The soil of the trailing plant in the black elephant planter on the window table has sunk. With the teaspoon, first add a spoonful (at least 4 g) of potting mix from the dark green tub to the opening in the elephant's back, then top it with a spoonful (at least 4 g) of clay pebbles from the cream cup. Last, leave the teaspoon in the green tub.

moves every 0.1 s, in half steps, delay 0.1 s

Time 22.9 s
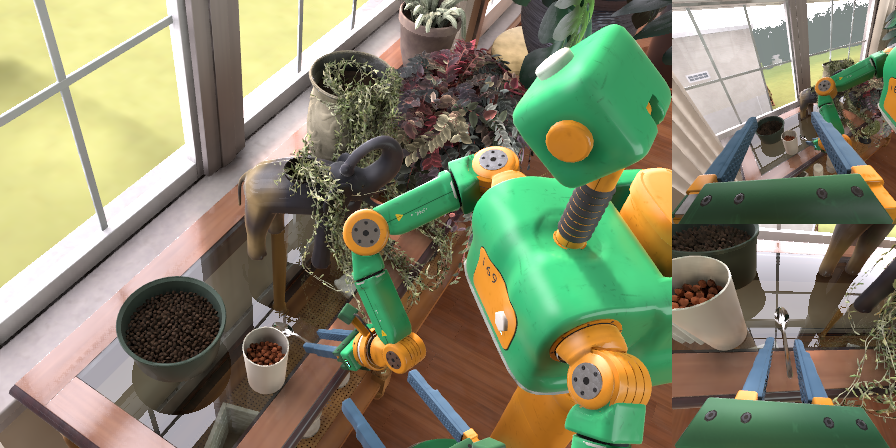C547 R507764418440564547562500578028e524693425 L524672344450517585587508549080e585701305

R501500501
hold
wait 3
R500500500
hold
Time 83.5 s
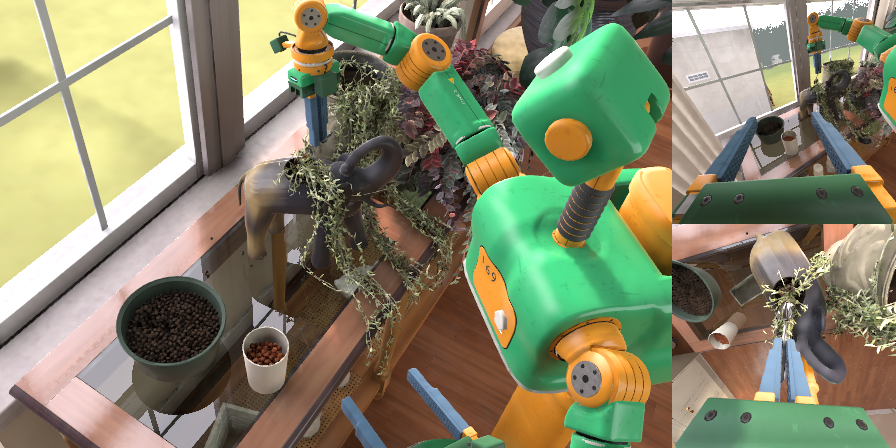C547 R503690474511598487576500565006e545650480 L524672345450517585587508549080e584701305

hold
hold
hold
hold
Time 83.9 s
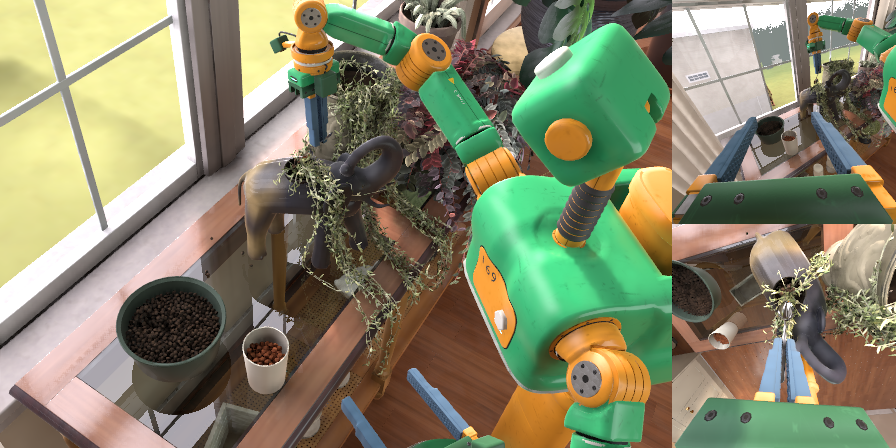C547 R503690474511598487576500565006e545650480 L524672345450517585587508549080e584701305

hold
hold
hold
hold
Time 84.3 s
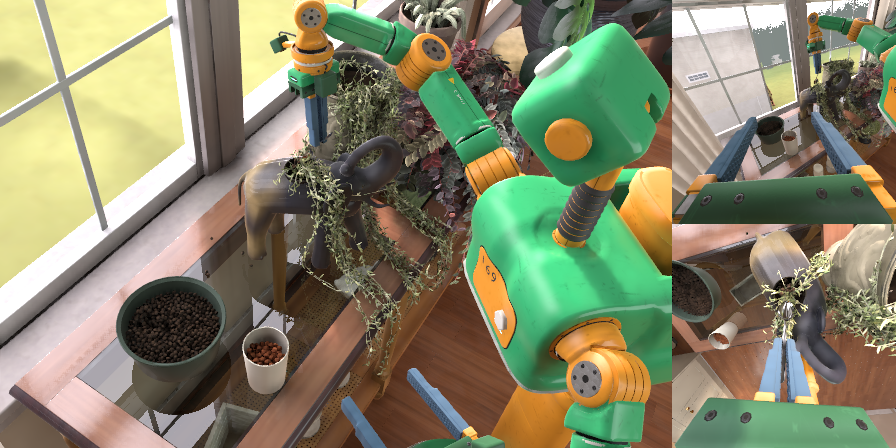C547 R503690474511598487576500565006e545650480 L524672345450517585587508549080e584701305

hold
hold
hold
hold
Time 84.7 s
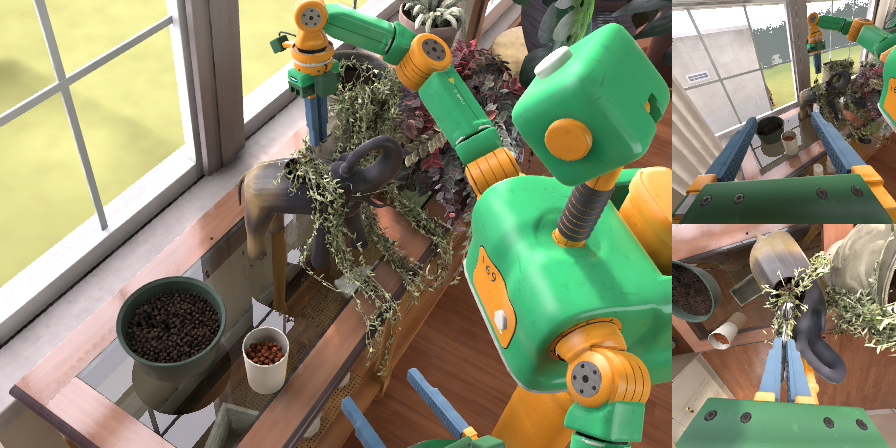C547 R503690474511598487576500565006e545650480 L524672345450517585587508549080e584701305

hold
hold
hold
hold
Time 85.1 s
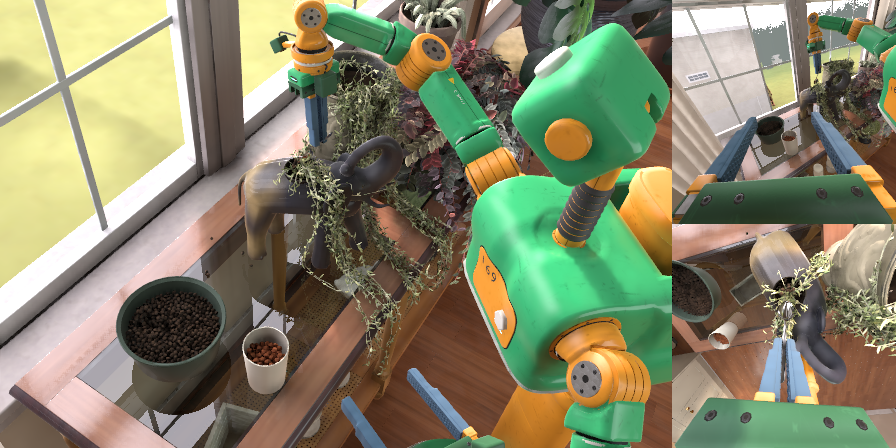C547 R503690474511598487576500565006e545650480 L524672345450517585587508549080e584701305

hold
hold
hold
hold
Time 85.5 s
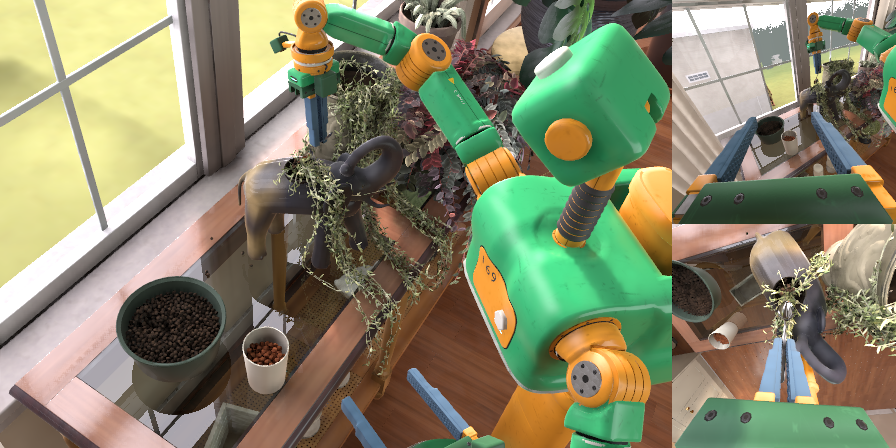C547 R503690474511598487576500565006e545650480 L524672345450517585587508549080e584701305

hold
hold
hold
hold
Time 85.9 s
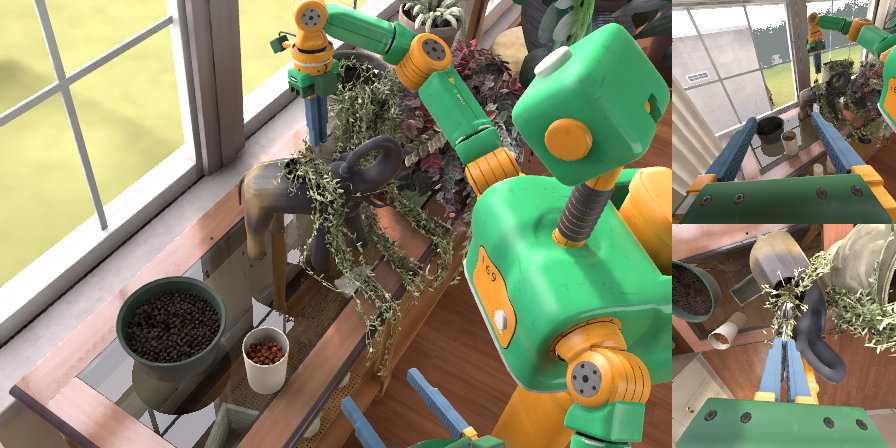C547 R503690474511598487576500565006e545650480 L524672345450517585587508549080e584701305

hold
hold
hold
hold
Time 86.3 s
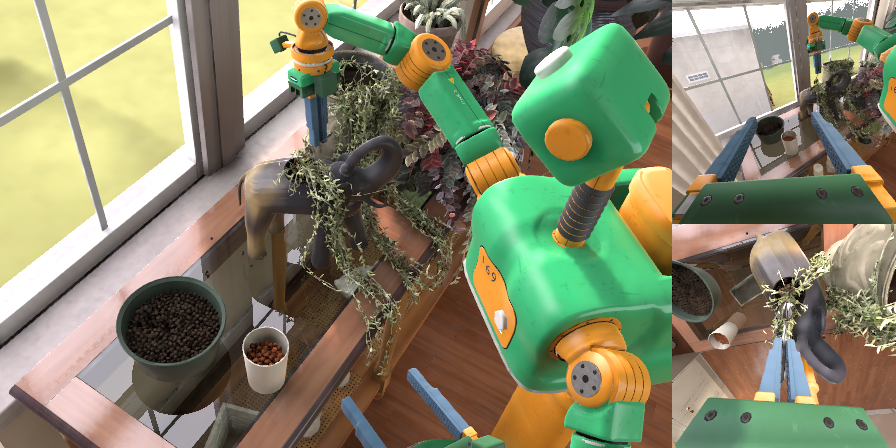C547 R503690474511598487576500565006e545650480 L524672345450517585587508549080e584701305

hold
hold
hold
hold
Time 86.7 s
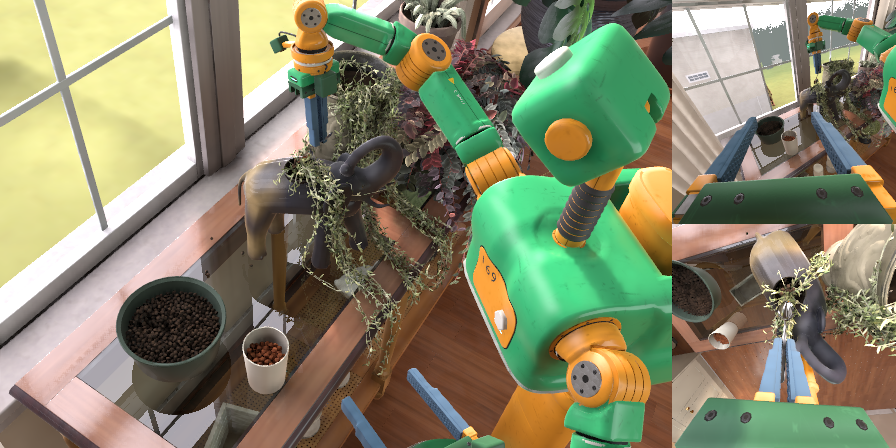C547 R503690474511598487576500565006e545650480 L524672345450517585587508549080e584701305

hold
hold
hold
hold
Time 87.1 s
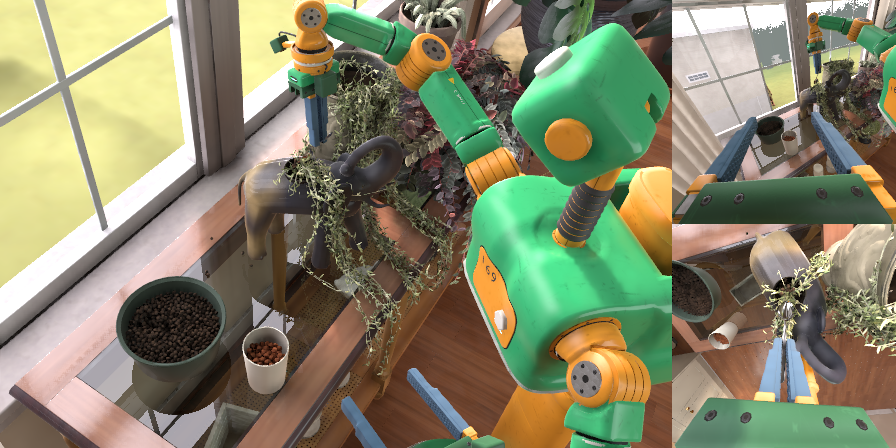C547 R503690474511598487576500565006e545650480 L524672345450517585587508549080e584701305

hold
hold
hold
hold
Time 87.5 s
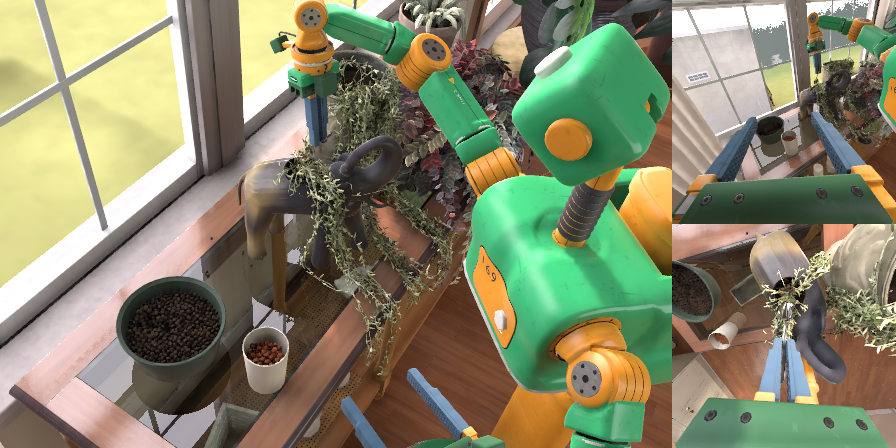C547 R503690474511598487576500565006e545650480 L524672345450517585587508549080e584701305

hold
hold
hold
hold
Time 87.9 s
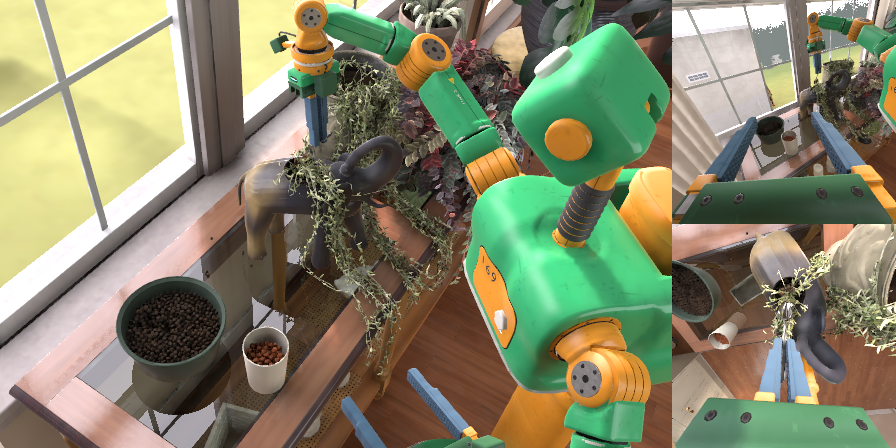C547 R503690474511598487576500565006e545650480 L524672345450517585587508549080e584701305

hold
hold
hold
hold
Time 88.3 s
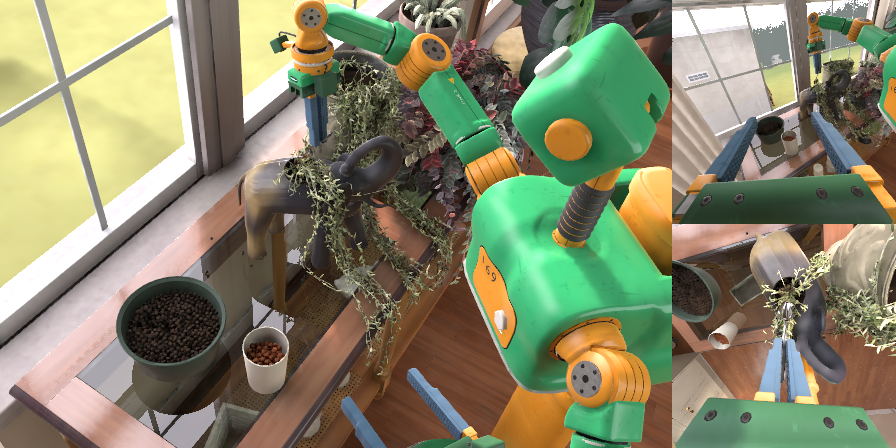C547 R503690474511598487576500565006e545650480 L524672345450517585587508549080e584701305

hold
hold
hold
hold
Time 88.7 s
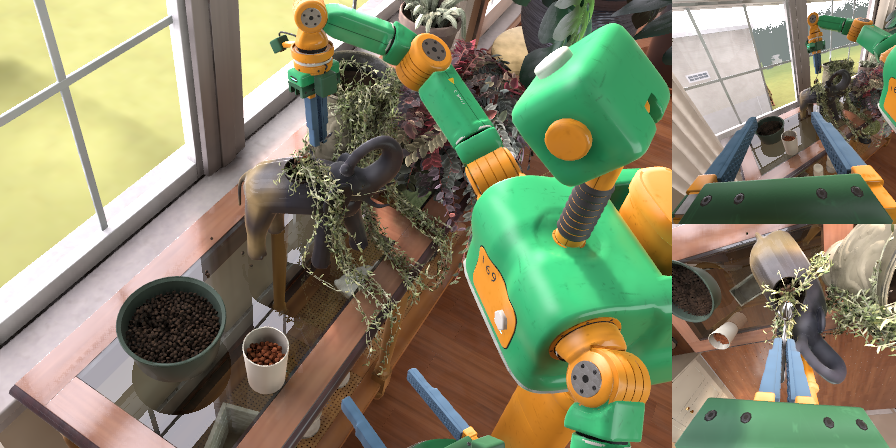C547 R503690474511598487576500565006e545650480 L524672345450517585587508549080e584701305

hold
hold
hold
hold
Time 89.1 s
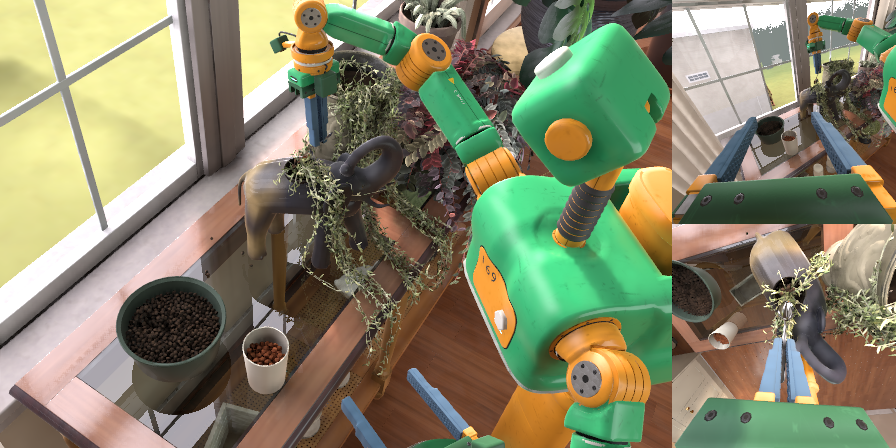C547 R503690474511598487576500565006e545650480 L524672345450517585587508549080e584701305

hold
hold
hold
hold
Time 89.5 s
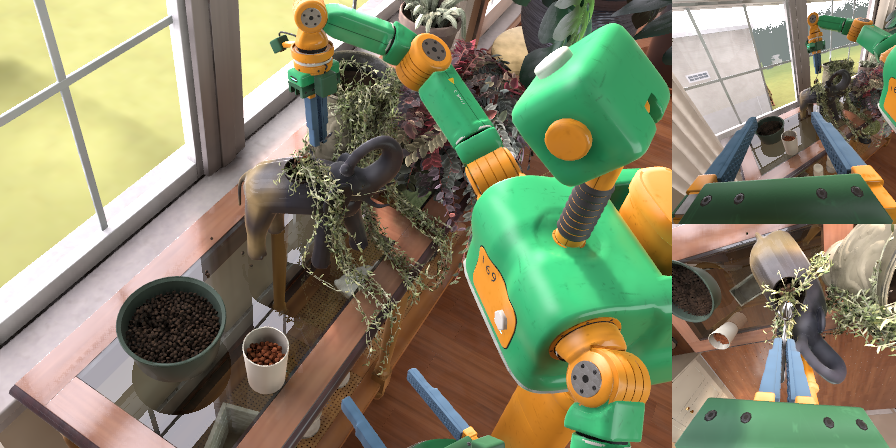C547 R503690474511598487576500565006e545650480 L524672345450517585587508549080e584701305

hold
hold
hold
hold
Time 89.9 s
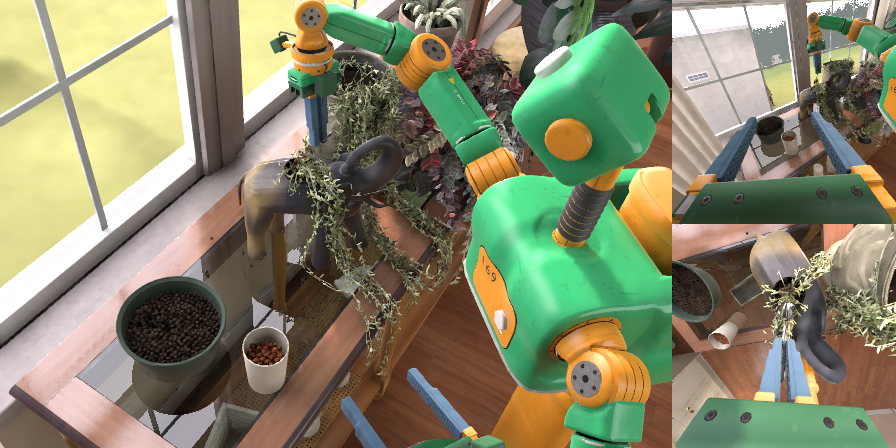C547 R503690474511598487576500565006e545650480 L524672345450517585587508549080e584701305

hold
hold
hold
hold
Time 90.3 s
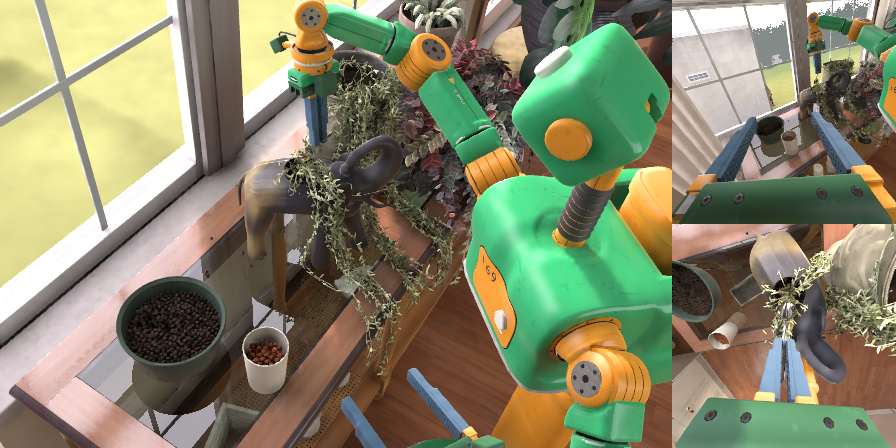C547 R503690474511598487576500565006e545650480 L524672345450517585587508549080e584701305

hold
hold
hold
hold
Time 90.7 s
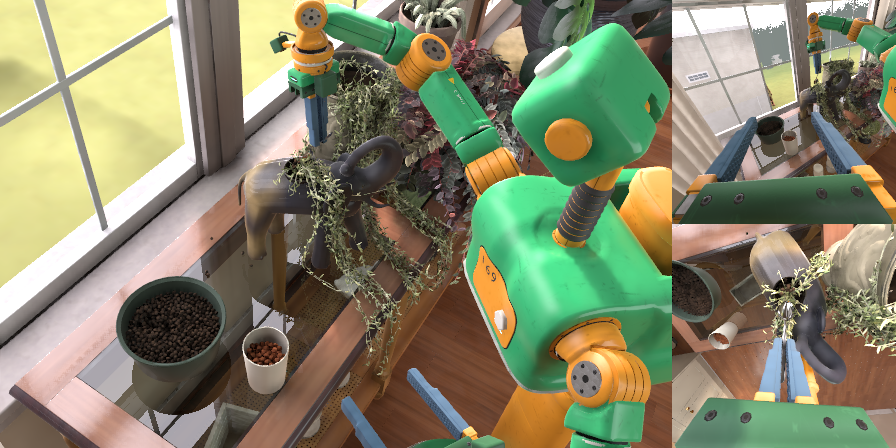C547 R503690474511598487576500565006e545650480 L524672345450517585587508549080e584701305

hold
hold
hold
hold
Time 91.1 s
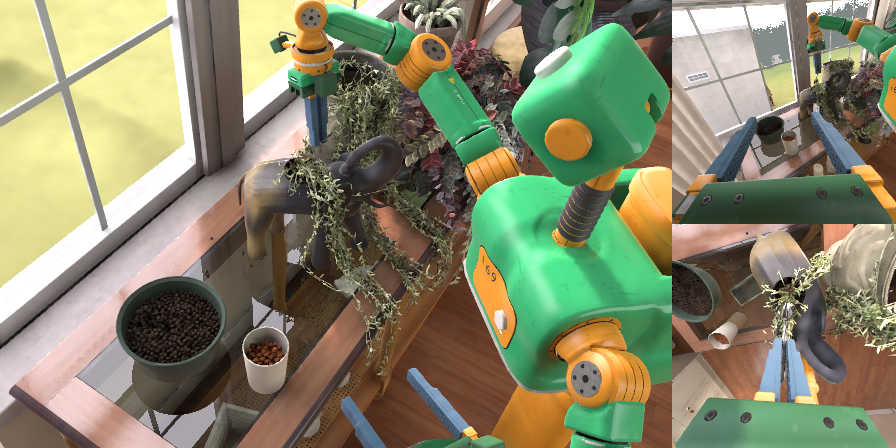C547 R503690474511598487576500565006e545650480 L524672345450517585587508549080e584701305

R503502500
R500506500499500499500
R497510503497500497500
R495512503497500497500
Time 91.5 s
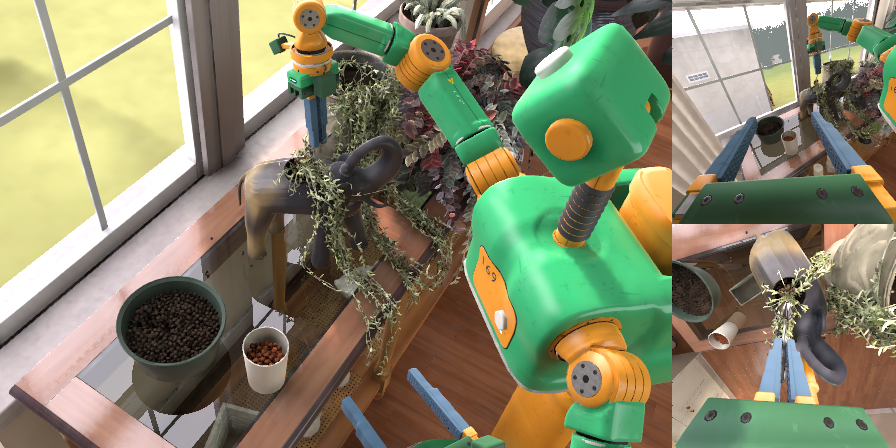C547 R503691474512598485576500565006e544650480 L524671345450517585587508549080e584701305

R496510502499500499500
R499508501
R501508501500500500500
R503506500
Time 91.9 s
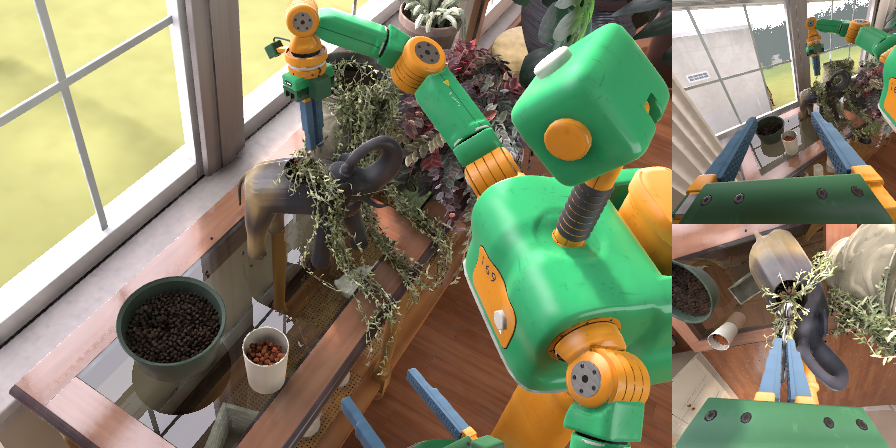C547 R502693475513598485576500565006e543651479 L524672345450517585587508549080e584701305

R500504500
R500504500
R500502500
R500500500
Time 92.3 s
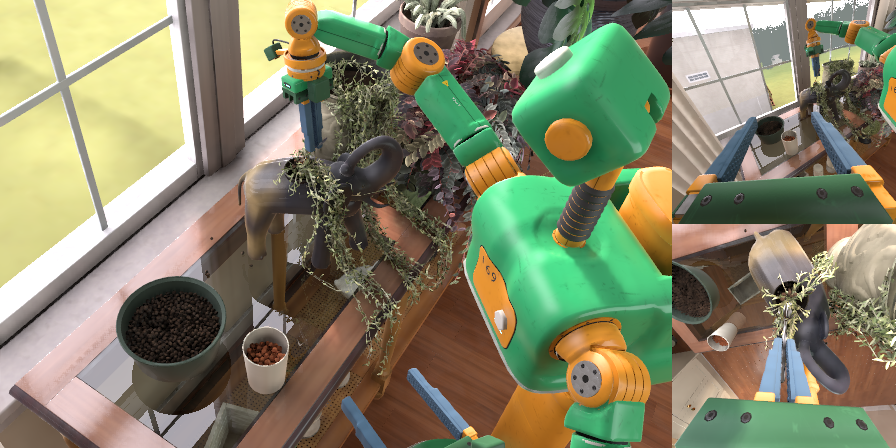C547 R501694475513598484576500565006e542651479 L524672345450517585587508549080e584701305

R499500501
R496500502
R496500502
R496500502
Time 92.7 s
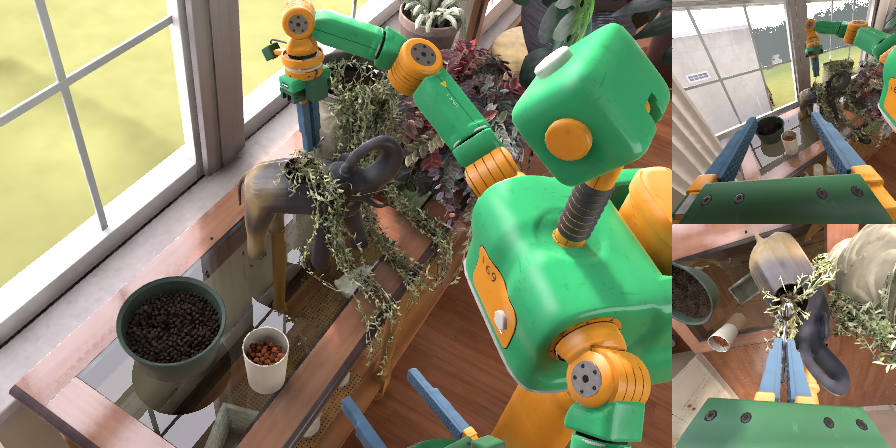C547 R500694475514598484576500565006e541651478 L524671345450517585587508549080e584701305

R496500502
R496500502
R497500503
hold
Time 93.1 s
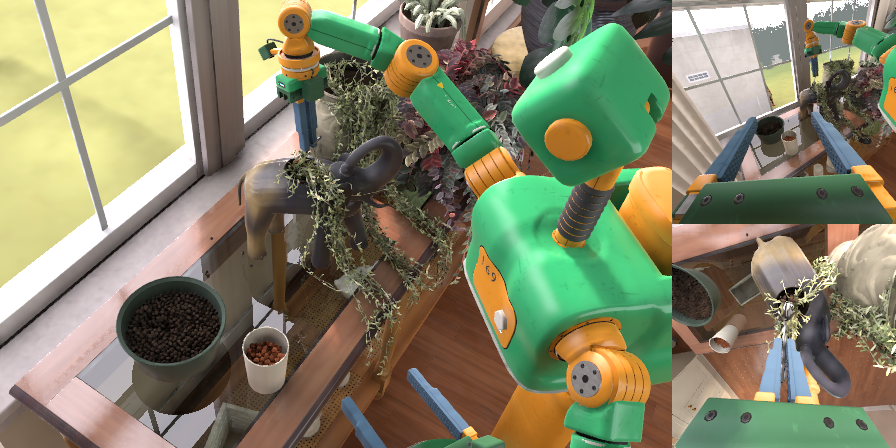C547 R499695476514598484576500565006e539650477 L524672345450517585587508549080e584701305

R501496501
R503494500
R506490500
R508486499
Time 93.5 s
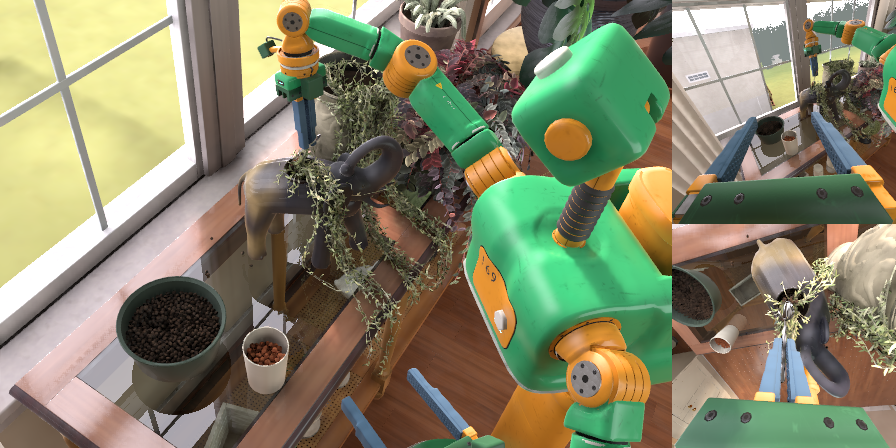C547 R499693476513598484576500565006e539650476 L524672345450517585587508549080e584701305

R511488499
R513494501
R516498500
R516498500
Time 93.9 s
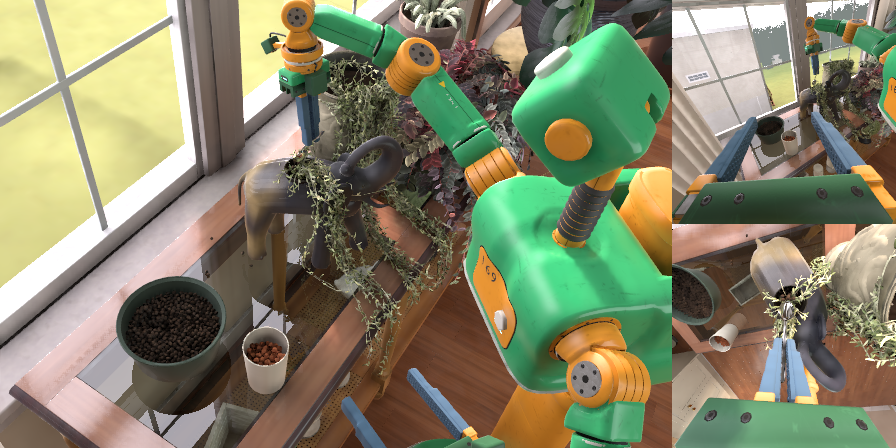C547 R501692477513598485576500565006e541650478 L524672345450517585587508549080e584701305

R516500500
R514500499499500499500
hold
hold
